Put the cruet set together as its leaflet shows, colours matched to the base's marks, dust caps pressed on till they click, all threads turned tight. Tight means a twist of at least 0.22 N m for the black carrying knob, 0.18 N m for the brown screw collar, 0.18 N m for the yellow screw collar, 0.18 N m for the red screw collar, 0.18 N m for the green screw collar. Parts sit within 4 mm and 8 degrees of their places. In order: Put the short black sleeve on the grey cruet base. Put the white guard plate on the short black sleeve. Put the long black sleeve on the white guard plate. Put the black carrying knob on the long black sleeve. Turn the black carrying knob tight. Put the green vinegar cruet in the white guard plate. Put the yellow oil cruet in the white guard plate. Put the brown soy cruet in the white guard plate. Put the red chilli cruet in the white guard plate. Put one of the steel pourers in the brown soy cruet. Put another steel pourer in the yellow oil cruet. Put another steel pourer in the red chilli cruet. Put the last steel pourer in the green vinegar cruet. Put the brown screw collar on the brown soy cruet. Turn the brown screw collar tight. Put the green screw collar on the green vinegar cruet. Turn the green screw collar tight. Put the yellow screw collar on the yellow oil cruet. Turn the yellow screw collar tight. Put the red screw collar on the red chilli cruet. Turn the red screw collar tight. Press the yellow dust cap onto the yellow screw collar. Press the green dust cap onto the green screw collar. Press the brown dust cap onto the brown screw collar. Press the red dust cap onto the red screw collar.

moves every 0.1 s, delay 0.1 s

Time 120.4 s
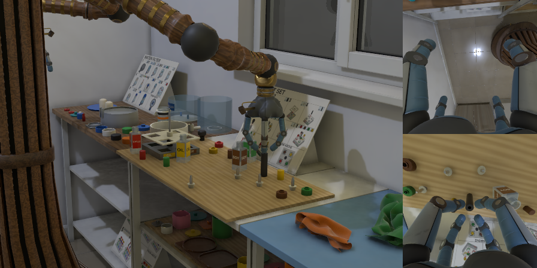C514 R557642759500600500510500600038t500471679i529500679m500529679r471500679e500542676 L308595920500600500595500468195t500610679i610500679m500390679r390500679e411532912

R500529500
R499525500r500500499
R499516499
R499508499
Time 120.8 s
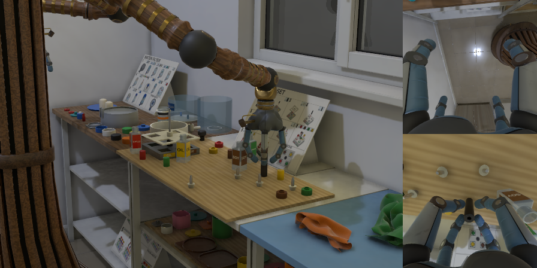C514 R557654760500600500510500600038t500471679i529500679m500529679r471500679e499547680 L308595920500600500595500468195t500610679i610500679m500390679r390500679e411532912

R499503500
hold
hold
Rt500503500i497500500m500498500r502500500
Rt500505500i494500500m500492500r508500500
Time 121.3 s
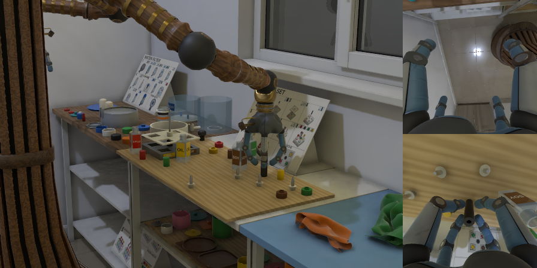C514 R557655760500600500510500600038t500471679i529500679m500529679r471500678e498549681 L308595920500600500595500468195t500610679i610500679m500390679r390500679e411532912

Rt500505500m500491501r509500501
Rt500505500i494500500m500495500r505500500
Rt500505500i495500500m500496500r504500500
Rt500503499i495500498m500496498r504500498
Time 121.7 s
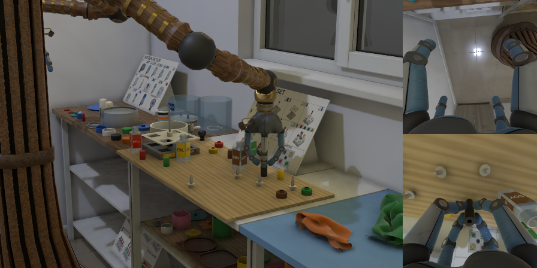C514 R557655760500600500510500600024t500477679i522500679m500521679r478500679e498549680 L308595920500600500595500468195t500610679i610500679m500390679r390500679e411532912

R499500499t500506497i491500495m500490495r510500495
Rt500509495i486500492m500485492r515500492
Rt500509495r515500492
Ri487500493r514500493
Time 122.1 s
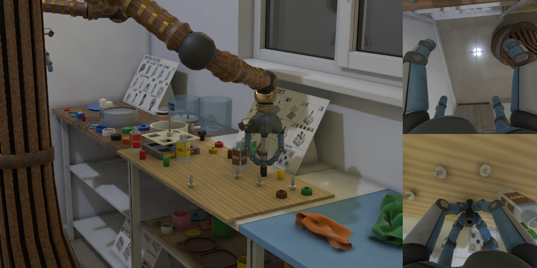C514 R557655760500600500510500600018t500480678i519500678m500518678r481500678e498549680 L308595920500600500595500468195t500610679i610500679m500390679r390500679e411532912

hold
hold
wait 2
R499497499
R499490499
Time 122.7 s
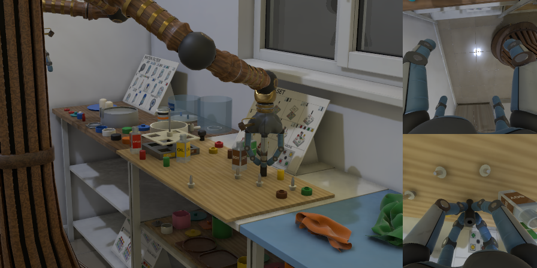C514 R557655760500600500510500600018t500480678i519500678m500518678r481500678e498549680 L308595920500600500595500468195t500610679i610500679m500390679r390500679e411532912

R499481500e506489497
R496468502
R493459505
R489457509
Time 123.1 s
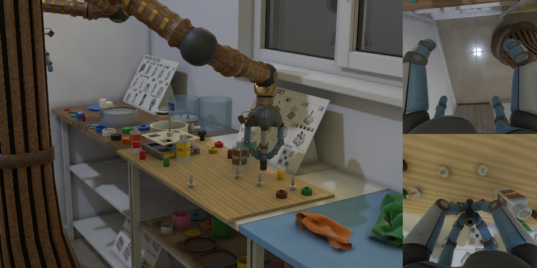C514 R556647760500600500510500600018t500480678i519500678m500518678r481500678e499545678 L308595920500600500595500468195t500610679i610500679m500390679r390500679e411532912

R483459513
R477462519e509487502
R472467524
R468471527
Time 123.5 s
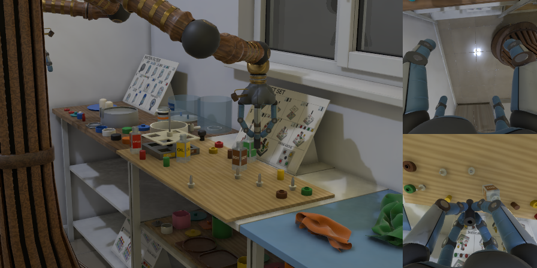C514 R549629766501600500510499600018t500480678i519500678m500518678r481500678e501539674 L308595920500600500595500468195t500610679i610500679m500390679r390500679e411532912

R463475531
R461480533e510499520
R459484534
R459485534
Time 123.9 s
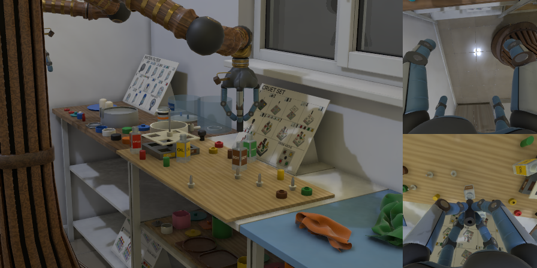C514 R534618779501600500510500599018t500480678i519500678m500518678r481500678e505537679 L308595920500600500595500468195t500610679i610500679m500390679r390500679e411532912

R459485534r514499493
R459485534
R459485534e509503534
R459486534e509502537
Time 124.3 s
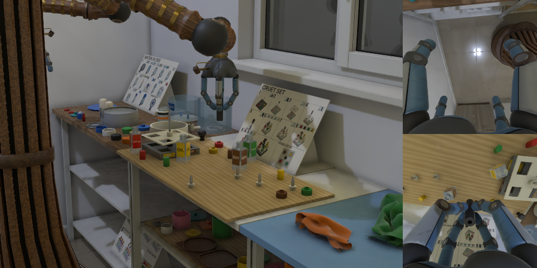C514 R518612793501600500510500600018t500480678i519500678m500518678r482500678e508540691 L308595920500600500595500468195t500610679i610500679m500390679r390500679e411532912

R459486534e507503539
R459485534e506504541
R460485533e504504543
R459486533e502503545
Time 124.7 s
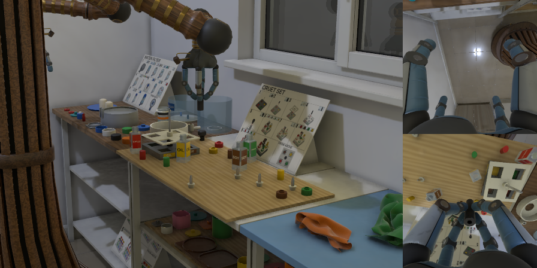C514 R498605811501600500510500599018t500480678i519500678m500518678r482500678e511541707 L308595920500600500595500468195t500610679i610500679m500390679r390500679e411532912

R459486534e500502547
R459488533e500499548
R460490532e505485548
R467496527e503485541
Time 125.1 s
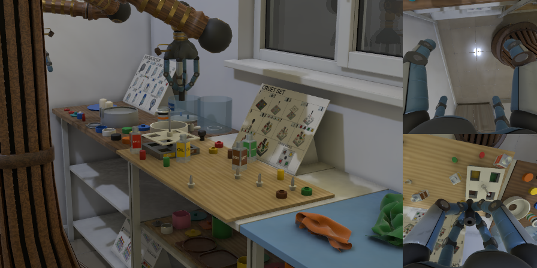C514 R482600824500600500510500600018t500480678i519500678m500518678r482500678e512542728 L308595920500600500595500468195t500610679i610500679m500390679r390500679e411532912

R475503520e497497529
R486512509
R496517501
R501513498
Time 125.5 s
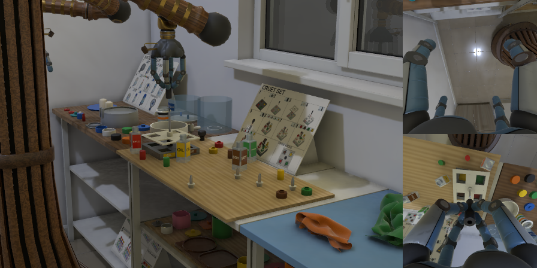C514 R469601836501600499510501600018t500480678i519500678m500518678r482500678e512539741 L308595920500600500595500468195t500610679i610500679m500390679r390500679e411532912

R500506498i488501494m499487494r514498492
hold
hold
hold
